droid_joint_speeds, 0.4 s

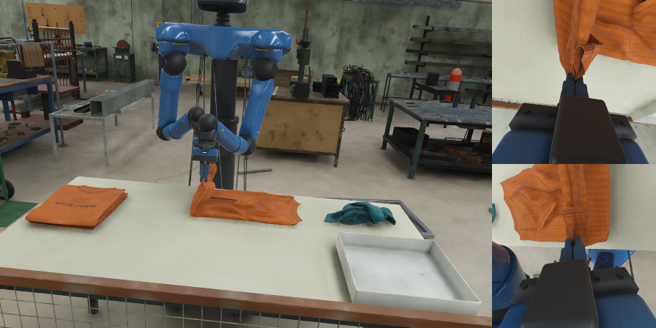R joints -44 -19 144 5 -98 46, 279 4 163, 26 36 -90, 4 -93 -36, 6. L joints -30 15 111 -8 -113 -154, 488 11 165, 25 0 -97, 0 100 0, 7. Torso joints 705. Base. Camera 1822 242 736, -94 -5 -35, -7 100 6

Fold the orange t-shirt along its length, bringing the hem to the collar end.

[0.00, -0.01, 0.00, 0.00, 0.01, 0.00, 0.96, 0.00, 0.00, 0.01, 0.00, -0.01, 0.00, 0.95, 0.087, 0.000, 0.000, 0.000]
